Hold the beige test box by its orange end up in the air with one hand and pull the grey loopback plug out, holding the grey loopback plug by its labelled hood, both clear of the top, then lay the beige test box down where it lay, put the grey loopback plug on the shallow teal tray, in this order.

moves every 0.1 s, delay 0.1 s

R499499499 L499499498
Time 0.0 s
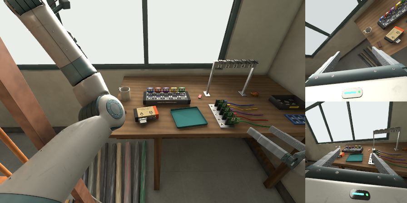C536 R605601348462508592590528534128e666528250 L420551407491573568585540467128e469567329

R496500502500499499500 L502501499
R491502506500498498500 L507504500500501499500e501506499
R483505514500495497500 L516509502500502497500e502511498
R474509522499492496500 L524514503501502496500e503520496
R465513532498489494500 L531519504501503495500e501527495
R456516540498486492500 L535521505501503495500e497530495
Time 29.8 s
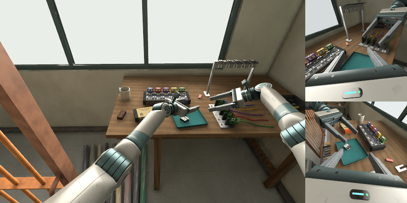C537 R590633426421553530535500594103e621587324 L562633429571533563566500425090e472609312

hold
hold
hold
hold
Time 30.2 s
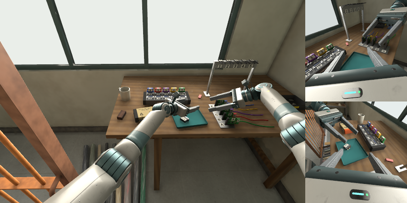C537 R590633426421553530535500594103e621587324 L562633429571533563566500425090e472609312

done
